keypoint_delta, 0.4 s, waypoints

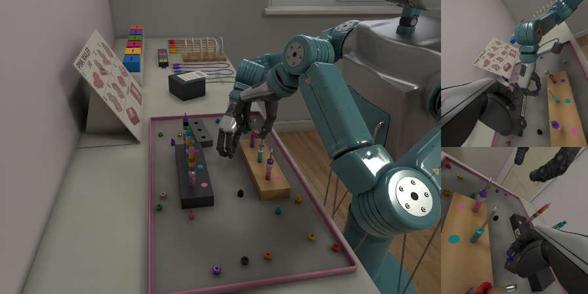R 42 498 762, -1 100 -1, -56 -1 -83, 9, tips 15 36 124, 24 59 125, 6 61 125. L 89 361 643, 0 100 0, 77 0 -64, 27, tips 15 -26 124, 24 -68 125, 6 -68 125. Base. Camera 547, 1 54 84, 100 -3 0

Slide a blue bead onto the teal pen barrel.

R567392473494499494506499507t501508498i499497499m500496498 L341487476498500500498500500t500500500i500499500m500500500
